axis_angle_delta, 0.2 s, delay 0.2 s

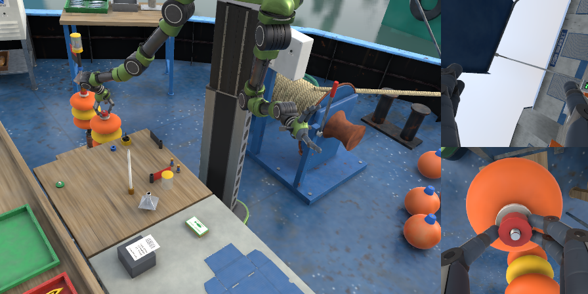R 99 -687 873, 2 1 -100, 85 -53 1, 34, tips 0 -26 145, 12 26 146, -12 24 146. L 402 523 1431, 59 55 59, 43 40 -81, 126, tips 0 75 145, 12 -74 147, -12 -74 147. Base. Camera 1544 608 2178, -73 -28 -63, -42 90 10

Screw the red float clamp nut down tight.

right position: 0.0 0.0 -0.1; rotation: 0.15 -0.06 -0.99 3.9; gripper: 4.2; thumb: 0.0 -0.4 0.0; index: 0.0 0.4 0.0; middle: 0.0 0.4 0.0
left position: 0.0 -0.1 0.0; rotation: -0.85 -0.45 0.26 0.1
base: 0.0 0.0 0.0
